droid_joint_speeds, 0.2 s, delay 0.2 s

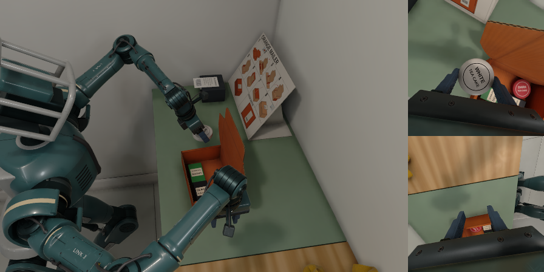R joints 110 47 -95 84 -73 97 -53, 510 -260 182, 1 11 -99, -100 -2 -1, 50. L joints 117 34 -111 104 85 -76 84, 522 145 132, 41 10 -91, 23 -97 0, 74. Torso joints 255. Base. Camera 360 -712 991, 14 69 -71, 98 -19 1

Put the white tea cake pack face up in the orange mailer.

[0.01, -0.01, 0.00, -0.01, 0.00, 0.01, 0.00, 0.55, -0.20, -0.42, 0.02, -0.30, -0.06, 0.23, -0.17, 0.36, -0.005, 0.000, 0.000, 0.00]
